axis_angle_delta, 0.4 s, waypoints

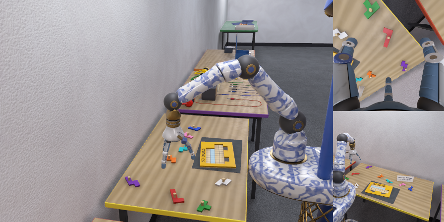R 548 195 213, 0 0 -100, 98 20 0, 142, tips 0 -82 147, 71 41 147, -71 41 147. Base. Camera 271 1388 899, 23 -90 -36, -97 -24 -3

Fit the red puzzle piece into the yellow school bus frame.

position: 0.0 0.0 -1.7; gripper: 12.4; thumb: 0.0 1.3 0.0; index: -1.1 -0.6 0.0; middle: 1.1 -0.6 0.0
base: 0.1 0.1 0.0
